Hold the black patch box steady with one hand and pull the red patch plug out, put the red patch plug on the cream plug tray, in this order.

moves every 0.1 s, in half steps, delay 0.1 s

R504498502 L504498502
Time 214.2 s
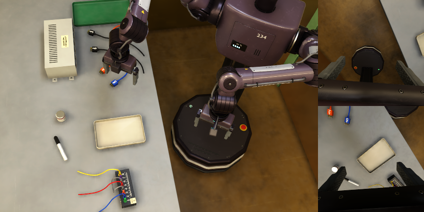C560 R481795443500600500592500460110e506714514 L568804393500600500408500540110e641725411

R503498503
R499496501499500501500
R493494504497500503500
R487492507494500503500
R480490508493502504500
R474488510491502505500
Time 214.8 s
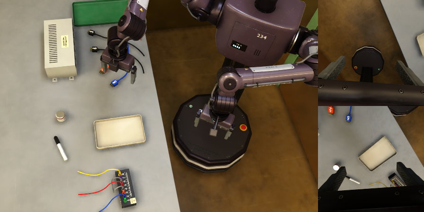C560 R477794443498600496592500460110e506714517 L568804393500600500408500540110e641725411

R468486513490502507500
R463484516490502507500
R458484517488502508500
R455486520487502509500
R450486522487504509500
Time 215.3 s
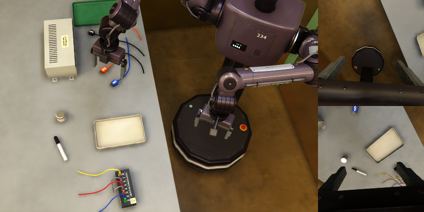C560 R465790447492599486591502458110e504718526 L568804392500600500408500540110e641725411

R447488525485504511500e486530535
R447490525484502512500
R445494526484502512500
R445498526484504512500
R448504524485502511500e483548532
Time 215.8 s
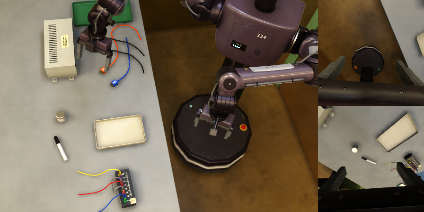C560 R449789454481594472589504455110e501727538 L568804393500600500408500540110e641725411

R450508519487502512500e481556529
R451514515487502512500e482558525
R456520508487500512500e484560521
R460522501487498512500e483566513
R466526490488496514500e481568504
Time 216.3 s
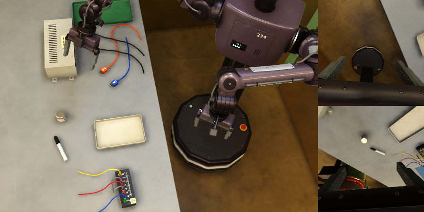C560 R436793456472587460589508454110e496744545 L568804393500600500408500540110e641725411

R472528479491494514500e480570494
R479526465492494515500e479570484
R486524450492492515500e476570471
R494520437494490517500
R501512425495488518500e478566450
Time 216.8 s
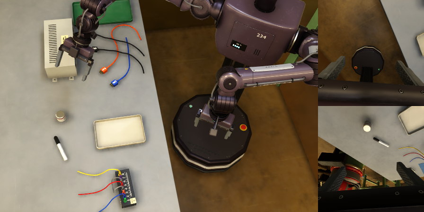C560 R429801444464579451590517460110e492761541 L568804392500600500408500540110e641725411

R509500413498484521500e478562435
R517484400499482523500e482548424
R523468389499486525500e485536416
R523456383495498524500e489528403
R512452396487524515500
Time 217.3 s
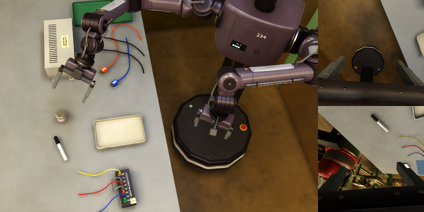C560 R433796416454569445589535470110e487773521 L568804392500600500408500540110e641724411

R496464428475554499500 L503500503
R483484464464574484500e510534420 L503500503
R479502489460582480500e514538430
R483516505458584479500e516538438
R493520510455584481500e522538441
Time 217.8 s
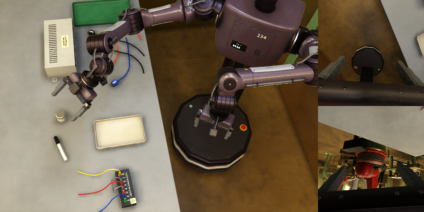C560 R428793405431562464551507414110e490781500 L568804393500600500408500540110e641725411

R505522506455582481500e526540437
R523516487450578478500
R544500451447562473500
R566476412447538467500
R579450386448516464500e547494413
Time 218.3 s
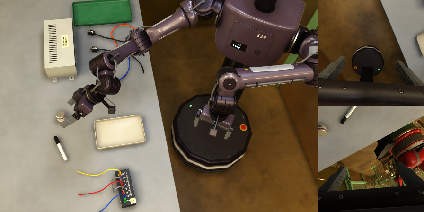C560 R436795395431569478488459410110e500789479 L568804392500600500408500540110e641724411

R588436377448504464500e550486418
R594434380452500463500e550476424
R598434388458498463500e554472428
R604436395463496463500e558472436
R610440404466494463500e557466441
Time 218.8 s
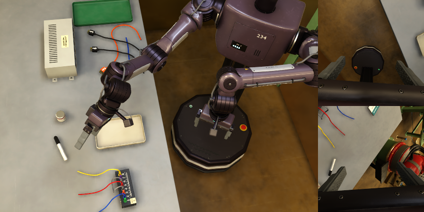C560 R461778362457574448466434433110e516784458 L568804393500600500408500540110e641724411

R612444412472492464500e560466447
R616448422474492464500
R619454431480494464500
R611468443487498463500
R585496465499506460500e543466473
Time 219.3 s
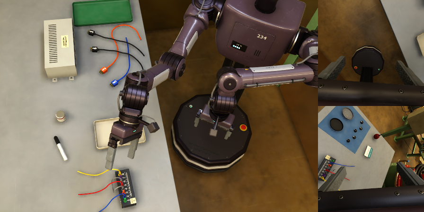C560 R492766341487572432445438445110e532775446 L568804392500600500408500540110e640725411

R540528496511516462500e522476488
R501550521521524467500e499480496
R474562540527530470500e486486502
R466564551528530471500e479488506
R464558555528530474500e480488511
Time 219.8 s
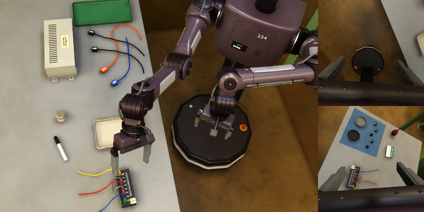C560 R492779346499586448417470452110e533773445 L568804392500600500408500540110e640725411

R468552554525528477500
R475546550522524482500
R481538545519522485500
R486530538516518485500
R489522532512514489500
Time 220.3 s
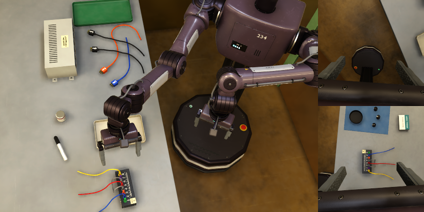C560 R485791358506594466405495469110e529773447 L568804392500600500408500540110e641724411

R495514527510510493500
R498508518507508496500
hold
R505500506
hold
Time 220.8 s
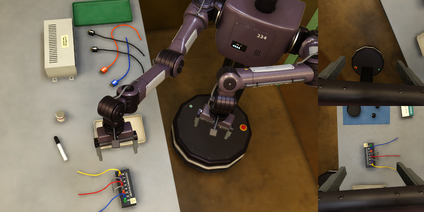C560 R483794361508595470403500475110e527773448 L568804393500600500408500540110e641724411

hold
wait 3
R508496506
R510496507
hold
hold
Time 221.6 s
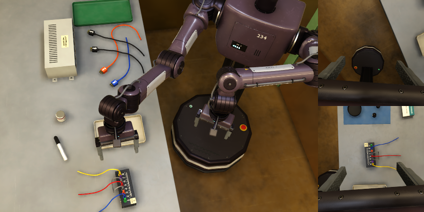C560 R484794362508595470403500475110e528775448 L568804393500600500408500540110e640724411

hold
R504496504500500500464 L487490498494504505493e493492510
L472480493490508510478e489482518
R504496504 L454472488484512515500e485484519
L437468485479514519464e483492513
R503496503 L429470482478516520500e480498511
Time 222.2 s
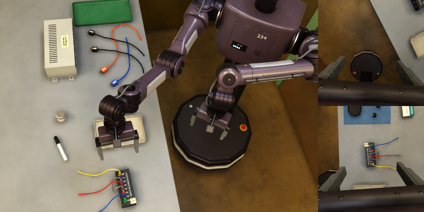C560 R484793362508595470403500475102e528774448 L560800390492599491411497546106e638721414

L427474480477516522460e478502509
R503498503 L427478480477516522500e480506508
L427480480478518523474e477510505
R504496504 L424486480478518523500e477514502
R506496503 L424492480477516522485
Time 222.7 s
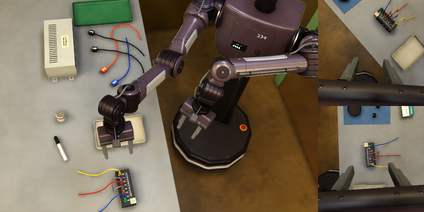C560 R483793361508595470403500475074e528773448 L538794384470592474421491561044e633721417

R504496502 L424496480477516522500
L426500479477516522485e475540488
R503496503 L427506477477516522500
L429512479478518523484
R504496504 L430516478478518523500
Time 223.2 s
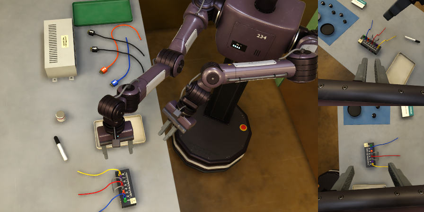C560 R483792361508595470403500475074e527772448 L517794378448577462433492574008e627730415

L433520478477516522500
R504496504 L436526481477516522500
L440530482477516522500e477574484
L453532481481514521500
R506498503 L465532483485512516500
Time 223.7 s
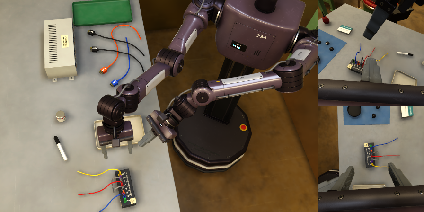C560 R483792361508595470403500475074e527772448 L498801372429556458447497585000e621744412

L479522489488510511500
L489516497491506508500
R505496506 L497508500
hold
hold
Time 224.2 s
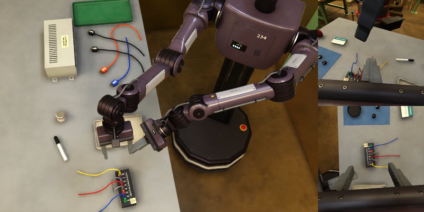C560 R483792361508595470403500475074e527771448 L493806370422547458452500588000e619750412

hold
hold
hold
L507496502
hold
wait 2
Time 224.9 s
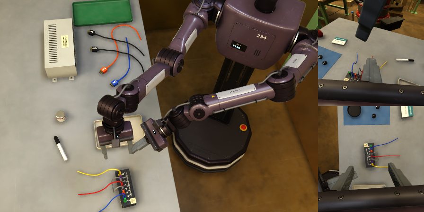C560 R483792361508595470403500475074e527771448 L493806370422547458452500588000e619750412

R504500504 L504500502
R504508504e500498500 L504508502e497522500
R505518506e500510500 L504518502e497534500
R506528503e499520499 L504528502e496542501
R506536503e497528500 L504536502e496548501
R504546504e500536500 L503546503e494552503
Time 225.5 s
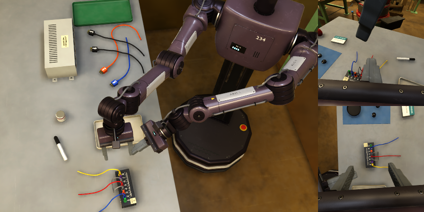C560 R483797361508595470403500475074e527778448 L493811370422547458452500588000e620757411

R504550504e500538500 L503550503e493554501
R504542504e500532500 L504542502e494548503
R504536504e499528499 L504534502e496544501
R507532505e499524499 L504532504e494544503
R506536503e499528499 L504536502e494546503
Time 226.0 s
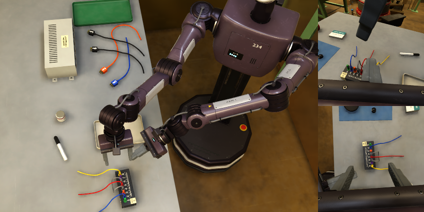C560 R483810361508595470403500475074e528790448 L493823370422547458452500588000e620768411

R504540504e497530500 L504538502e494548503
R503538506e497528500 L503536500e494548503
R504538504e499530499 L504538502e496548501
R504538504e499532499 L504540502e496548501
R506536503e499528499 L504536502e494546503
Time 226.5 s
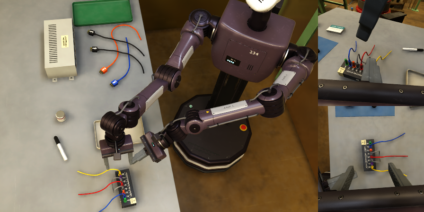C560 R483821361508595470403500475074e528801448 L493835370422547458452500588000e620780411

R504540504e499530499 L503538503e494548503
R504538504e497530500 L503536503e494546503
R503534503e497528500 L504534502e496544501
R503536503e499528499 L504536502e496546501
R504540504e500532500 L504540502e494548503
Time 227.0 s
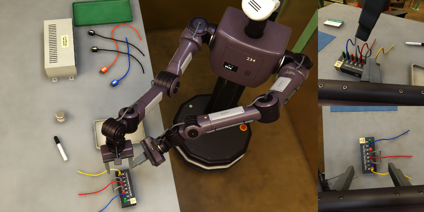C560 R483832361508595470403500475074e527812448 L493845370422547458452500588000e620791411

R506538503e500532500 L503538500e494548503
R506536503e499530499 L503536503e496546501
R504532504e499526499 L503532503e496542501
R504524504e499518499 L504524502e497536503
R504514504e497508500 L504512502e497526503
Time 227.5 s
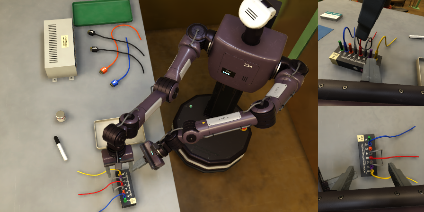C560 R483842361508595470403500475074e527822448 L493856370422547458452500588000e620801411

Re497498500 Le497516503
R503496503
L504500502
hold
hold
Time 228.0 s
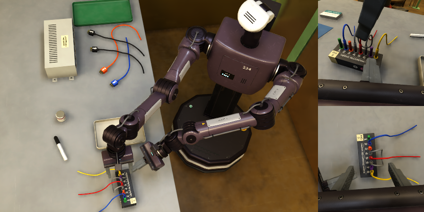C560 R483843361508595470403500475074e527822448 L493857370422547458452500588000e620802411

R506510503497500500500 L494506497
R507518505 L482514492
R504526504500502500500 L475520488e467550520
R503528503 L476524486
R506532503 L485522490
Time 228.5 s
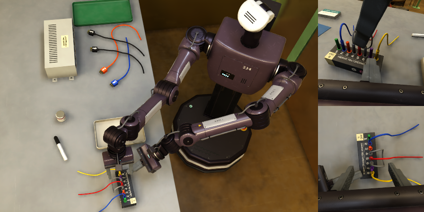C560 R483847361508595470403500475074e528827448 L488860367422547458452500588000e614810415

R506532503 L492516497
R506526495 L500518500499500499500
R509520483500500500460 L506522503502500496500e490530510
R509518481500500500460 L510534505505500493500
R506524483500500500460 L511542503505500490500
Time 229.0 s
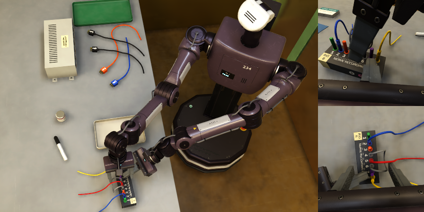C560 R484855358508595470403500475074e529826448 L486863366422547458452500588000e611814417

R503526489 L508544503
R502520493
R502512496500500500460
R500504497500500500466 L508546506
hold
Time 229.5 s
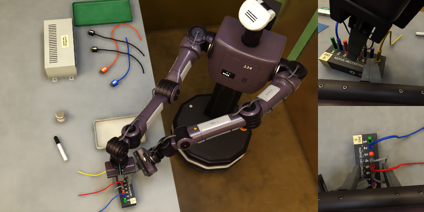C560 R485859356508595469403500475035e528825448 L486864366422546457452500588000e611815417

hold
hold
hold
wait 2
R497502500
R496502498
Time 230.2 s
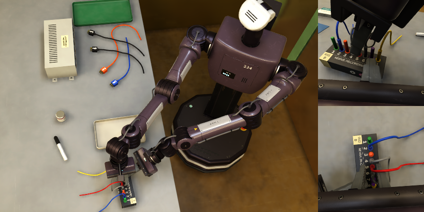C560 R485859356508595469403500475022e528824448 L487864366422546457452500588000e611815417

hold
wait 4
R500502500500500500478
hold
hold
hold
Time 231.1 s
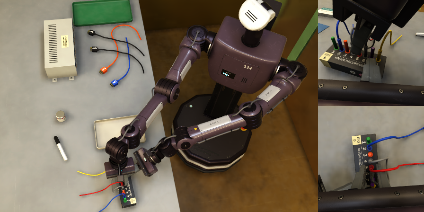C560 R485859356508595469403500475022e528823448 L487864366422546457452500588000e611815417

hold
hold
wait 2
R500500500
R500496500
R500490500
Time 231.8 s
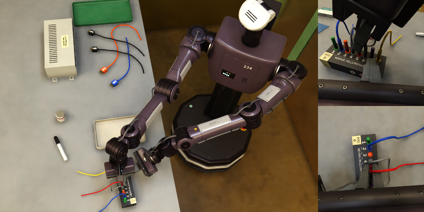C560 R485859356508595470403500475006e528823448 L487864366422546457452500588000e611815417

R500486500
R500482500
R500482500
R500484500
R500490500499500501500
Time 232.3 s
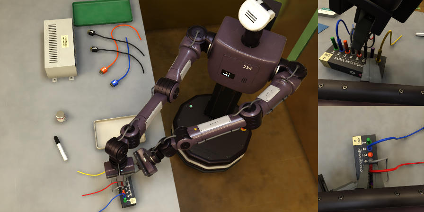C560 R485857356508595470403500475006e528821448 L487864366422546457452500588000e611815417

hold
hold
R499492501
R499482501
R500476503
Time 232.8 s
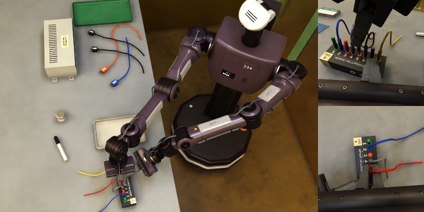C560 R485854356508595469403500475006e527819448 L487864366422546457452500588000e611815417

R501478501
R501484499
R500496500
hold
hold
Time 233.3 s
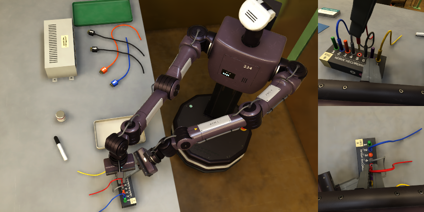C560 R485850356507595469403500475006e527816448 L487864366422546457452500588000e611815417

hold
L507544507
R500494500e499488501 L507538507e490508512
R500480500e499474501 L507524507e488494514
R501464501e499458501 L507504507e488478514
R503454503e500448500 L505480506e490466510
R505446506e497444500 L507456505e494458505
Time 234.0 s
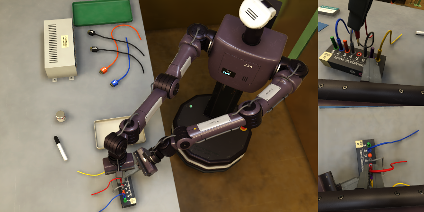C560 R484845355508595470403500475006e527809448 L487863366424550459453500588000e611809418

R508448509e497448500 L508446503e497458503
R508458509e497454503 L508456506e494470505
R507464507e496452501 L506462503e493472507
R504466507e497454503 L506466500e493470507
R504468507e497460503 L504468502e493476507
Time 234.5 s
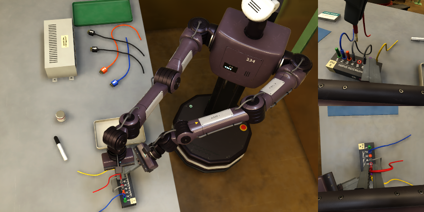C560 R484832355508595469403500475006e527798448 L487851366424551459452500588000e611798417

R507462507e499454501 L504460504e494470505
R507458507e499450501 L506456503e493466507
R508462509e497454500 L507460502e493468507
R505474509e497464503 L507474502e491480508
R507488507 L503488503e491494511
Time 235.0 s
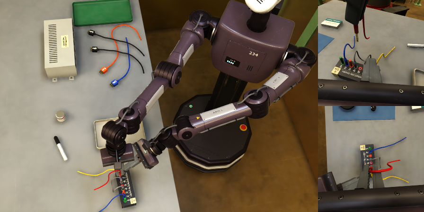C560 R484822355508595469403500475006e527789448 L487841366425551459452501588000e611788417

L504496502
hold
Re499486501 Le494506505
hold
hold
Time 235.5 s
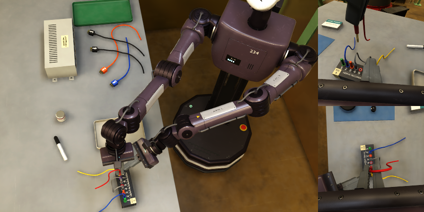C560 R484822355508595469403500475006e528788447 L487841366424551459452500588000e611787418

hold
hold
hold
hold
hold
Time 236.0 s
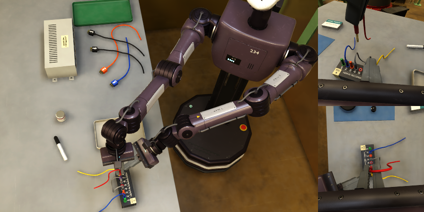C560 R484822355508595469403500475006e528788447 L487841366424551459452500588000e611787418

hold
hold
hold
hold
hold
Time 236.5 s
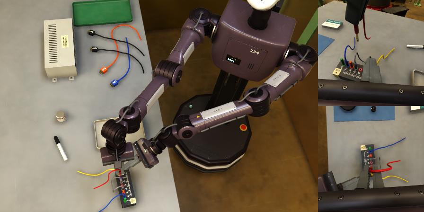C560 R484822355508595469403500475006e528788447 L487841366424551459452500588000e611787418

hold
hold
R502502517496506501500 L521498505
R500508530493512504500 L541498509
R501516543488518505500 L563496507
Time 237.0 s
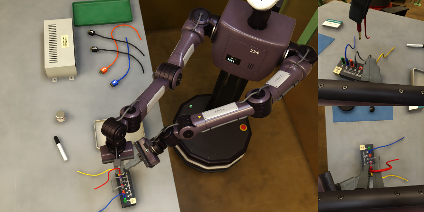C560 R483823358505594466402498480006e529800448 L491841367425551459452501588000e615785413

R502514550484524506500 L576496509
R499518555483526508500 L585498506
R496520558483528508500 L586498502e575480460
R494520558483528508500 L577498497e563480471
R494520558481528509500 L564500495e550484481
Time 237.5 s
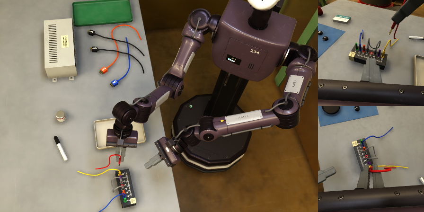C560 R482827372489587452401490505006e534828458 L512840368424551459452500588000e636777401

R494522558481528509500 L548500496
R494524558480530508500 L535500497
R495522556481530506500 L521500499
R495524556483528508500 L508498500
R492524556481528509500
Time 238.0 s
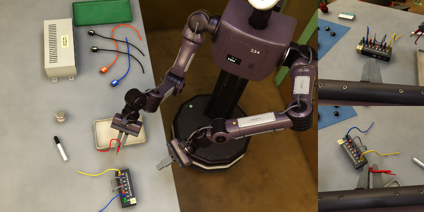C560 R480834387468575443407486534006e539847475 L520841367424551459452500588000e643776398

R492526556481528509500
R495526556481528509500e529534555
R497528555483530508500
R497530552483530508500
R494532552481528509500
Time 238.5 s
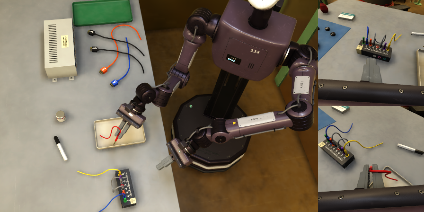C560 R478842402446562442421488560006e548857492 L520841367424551459452500588000e643776398

R494534552481528509500
R497534552481530509500
R497536549481530509500
R494542546481528509500
R496542539483526508500
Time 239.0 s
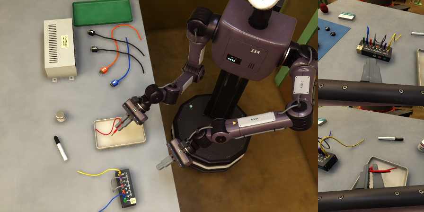C560 R476853416427547450441495581006e568861504 L520841367424551459452500588000e643776398

R497538530484522506500e520502536
R499536520490514504500e502504534
R501536516497506503500e501502524
R501530510499502501500
R501520504
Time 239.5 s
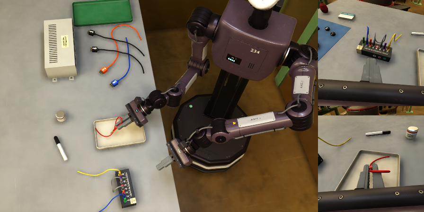C560 R475863421420540455451500587006e572861512 L520841367424551459452500588000e643776398

R503510503
hold
R501498501
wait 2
R501498501
hold
R499498499 L501498501
hold
